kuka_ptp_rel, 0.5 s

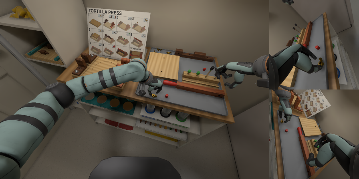R joints 58 112 -50 128 106 -50 35, 429 -339 176, 0 0 -100, 94 34 0, 14, tips 14 21 90, 14 58 92, 5 37 62. L joints 71 23 -60 89 84 -72 22, 475 -98 36, 0 0 -100, -31 95 0, 13, tips 13 -21 105, 13 -57 105, 5 -36 63. Torso joints 230. Base. Camera 147 -1 496, 60 1 -80, 1 -100 0

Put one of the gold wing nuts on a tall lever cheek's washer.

R: GRIP(14.4)
L: PTP_REL {A1 -1.62, A2 -0.62, A3 -0.64, A4 -1.15, A5 -1.73, A6 1.68, A7 -1.61}
L: GRIP(9.4)
L: SET_thumb({thumb_x -0.1, thumb_y -3.9, thumb_z 0.0})
L: SET_index({index_x 0.1, index_y 3.2, index_z 0.0})
